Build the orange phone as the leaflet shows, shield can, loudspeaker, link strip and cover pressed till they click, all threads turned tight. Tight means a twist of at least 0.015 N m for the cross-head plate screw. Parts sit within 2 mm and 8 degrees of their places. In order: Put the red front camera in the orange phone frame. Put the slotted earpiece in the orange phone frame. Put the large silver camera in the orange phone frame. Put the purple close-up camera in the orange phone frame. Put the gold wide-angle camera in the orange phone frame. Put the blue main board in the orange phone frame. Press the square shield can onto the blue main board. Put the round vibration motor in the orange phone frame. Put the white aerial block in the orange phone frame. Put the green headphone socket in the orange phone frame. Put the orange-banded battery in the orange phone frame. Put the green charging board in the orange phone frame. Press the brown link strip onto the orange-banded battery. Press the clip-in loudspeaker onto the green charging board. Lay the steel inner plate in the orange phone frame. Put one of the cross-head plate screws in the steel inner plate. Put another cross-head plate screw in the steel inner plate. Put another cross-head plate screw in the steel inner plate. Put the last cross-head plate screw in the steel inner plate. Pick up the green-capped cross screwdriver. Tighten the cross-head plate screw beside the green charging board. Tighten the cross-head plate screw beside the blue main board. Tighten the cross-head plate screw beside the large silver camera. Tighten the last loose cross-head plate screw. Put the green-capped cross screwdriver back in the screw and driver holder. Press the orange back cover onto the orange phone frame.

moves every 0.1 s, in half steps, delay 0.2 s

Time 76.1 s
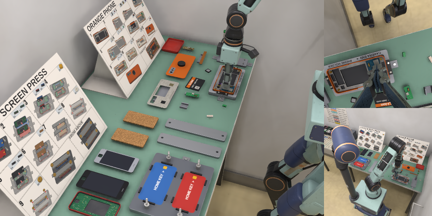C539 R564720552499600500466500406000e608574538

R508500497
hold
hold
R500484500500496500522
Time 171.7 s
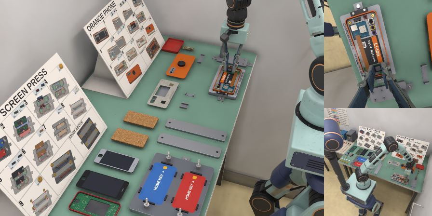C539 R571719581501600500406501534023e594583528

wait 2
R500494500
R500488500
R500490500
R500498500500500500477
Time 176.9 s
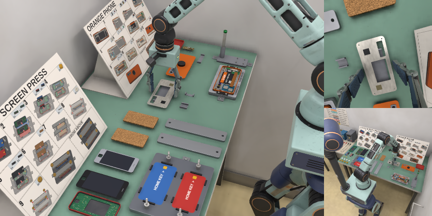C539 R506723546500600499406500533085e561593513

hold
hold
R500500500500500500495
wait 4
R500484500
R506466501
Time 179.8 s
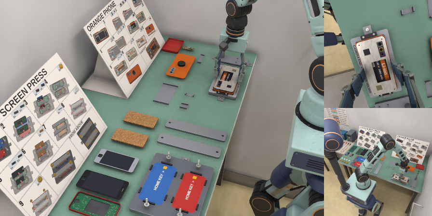C539 R567719567499600500406499534073e595578521

hold
R500504500
hold
hold
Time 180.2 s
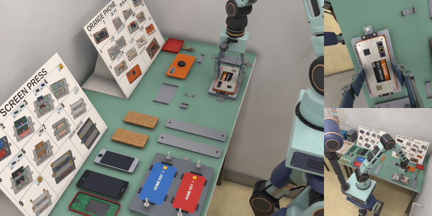C539 R567719566499600500406499534073e594578522

hold
hold
R500498500
hold
hold
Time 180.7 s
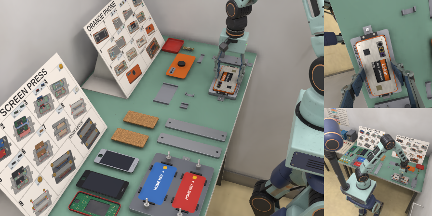C539 R567720566499600500406499534073e594578522

hold
R500502500
hold
R500502500
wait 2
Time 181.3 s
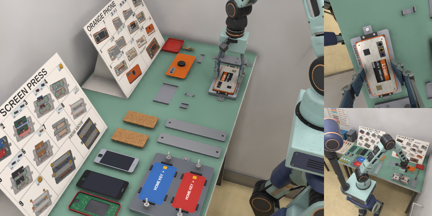C539 R567720566499600500406499534073e594578522

hold
R500500500500500500510
R500500500500500500505
hold
hold
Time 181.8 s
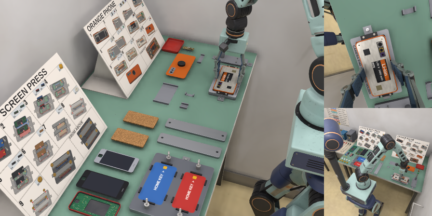C539 R567720566499600500406499534078e594578522

hold
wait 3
R502486504500488500460
R505472510500472500460
R516470526500454500460
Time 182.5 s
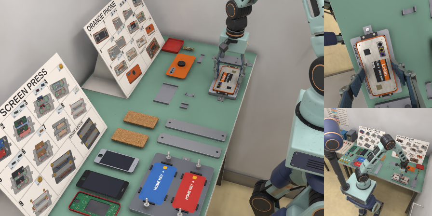C539 R567720566499600500406499534079e594578522

R524476542500436500460
R529482555500428500460
R535488561500422500466
R536494563500420498500
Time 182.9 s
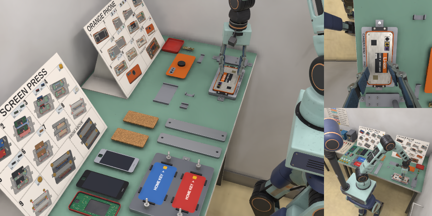C539 R570714572499600501400499500046e600577522

R536500565500422498500
R535506563500422500500
R533512559500424500500e548536542
R528518549500430500500
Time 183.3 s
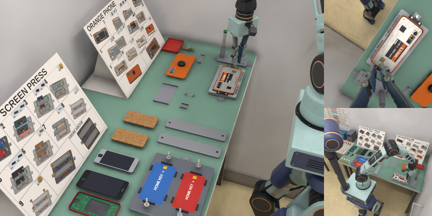C539 R578712586499600500417499444012e610581530

R521520538500440500500
R510522521500460500500
R505522509502478500500
R500514502502490500500
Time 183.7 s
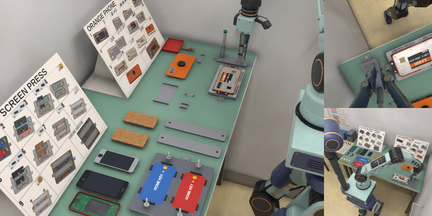C539 R584715597499600500457499410012e619589538

hold
hold
hold
R504506500
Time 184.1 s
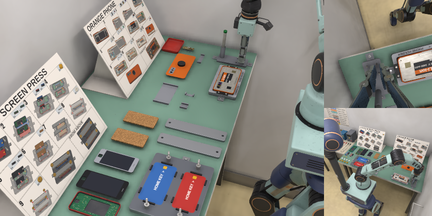C539 R585718598499600500466500406012e620591540

R506512501
R504512500
R502512500
R500512500
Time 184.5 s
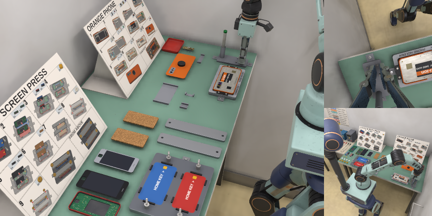C539 R586720598499600500466500406012e620591541

R500512500
hold
hold
R500502500
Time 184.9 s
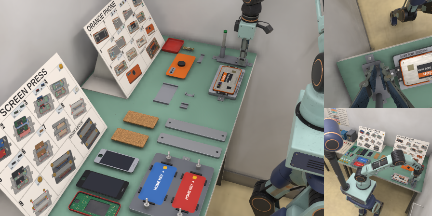C539 R586722598499600501466500406012e619593542

R500496500
hold
R500496498
hold
hold
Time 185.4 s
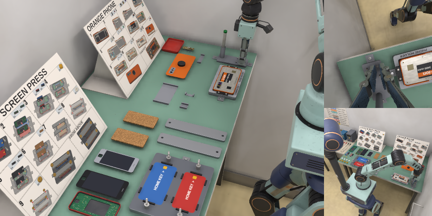C539 R586721598499600500466500406012e619592541

hold
R500500502
R502500502
hold
hold
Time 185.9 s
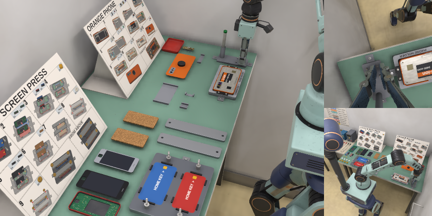C539 R586721598499600500466500406012e620592541

hold
hold
R498500502
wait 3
R500500498
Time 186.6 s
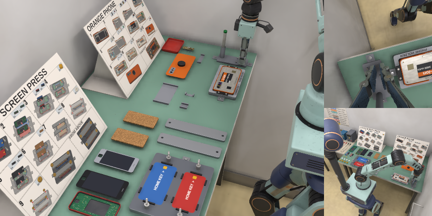C539 R586721598499600500466500406012e619592541

hold
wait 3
R500500500500500500488
hold
hold
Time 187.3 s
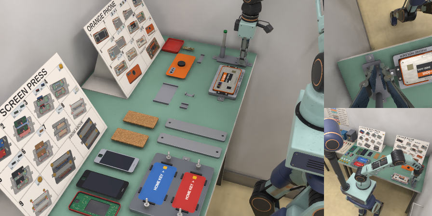C539 R586721598499600500466500406012e619592541

hold
hold
hold
R498486496
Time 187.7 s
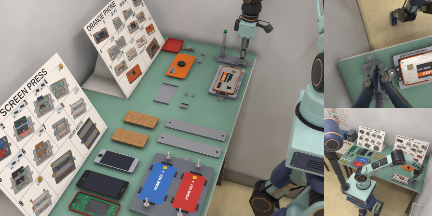C539 R586721598499600500466500406002e619592541

R495468491
R477452468
R459450444
R468470455
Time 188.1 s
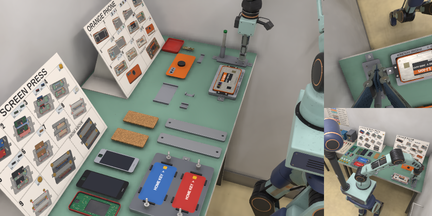C539 R585716596499600500466500406000e620590539

hold
hold
hold
hold
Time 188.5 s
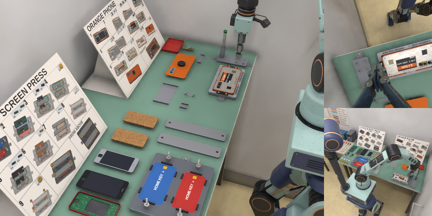C539 R580711589499600501466500406000e617583533

R505498509500500500512
R513498517
R523510532
R530528541
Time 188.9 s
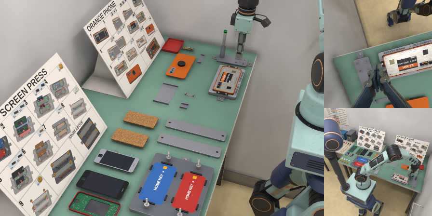C539 R580711591499600500466500406003e617583533

R523540534500502500500
R510542519
R503534506
R502522502
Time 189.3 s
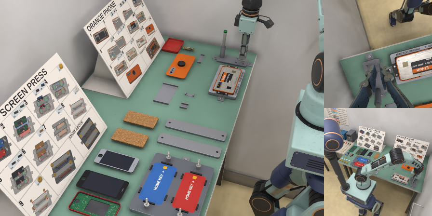C539 R586717598499600500465499406012e619589539

R500514500
R500510500
R500506500
hold
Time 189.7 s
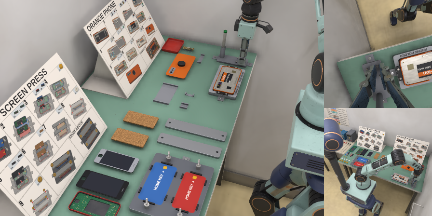C539 R586722598499600500465500406012e619592541

hold
R500500500
R500496500
hold
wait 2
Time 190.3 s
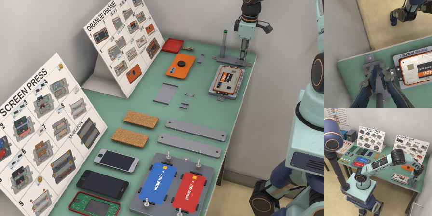C539 R586721598499600500465500406012e619592541

hold
R500498498
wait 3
R500500502
hold
hold
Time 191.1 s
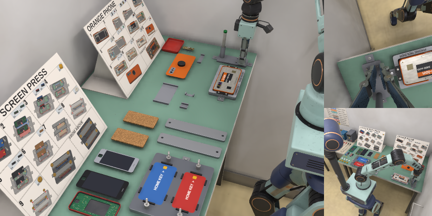C539 R586721598499600500465500406012e619592541

hold
hold
R500502500
hold
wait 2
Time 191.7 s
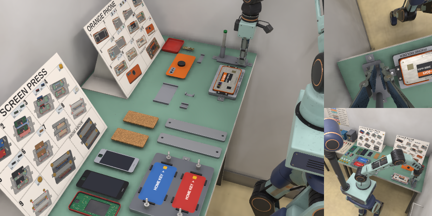C539 R586721598499600500465500406012e619592541

hold
R500500500500500500488
hold
hold
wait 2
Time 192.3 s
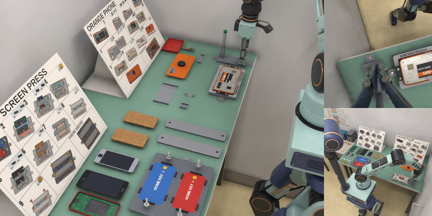C539 R586721598499600500465500406004e619592541

hold
hold
hold
R498484500
R495466493
